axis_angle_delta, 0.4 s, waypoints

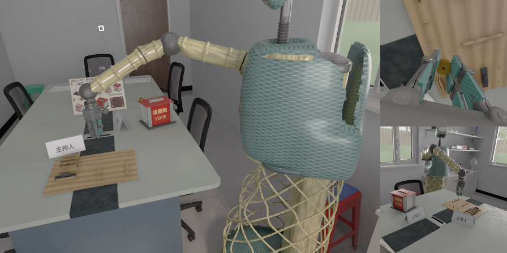R 947 21 177, 0 -1 -100, 4 100 -1, 23. Base. Camera 115 1123 780, 25 -88 -41, -97 -26 -3

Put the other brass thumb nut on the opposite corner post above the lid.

position: -3.0 -8.1 6.0; rotation: 0.01 0.02 1.00 23.2; gripper: 0.0
base: 0.0 0.0 0.0
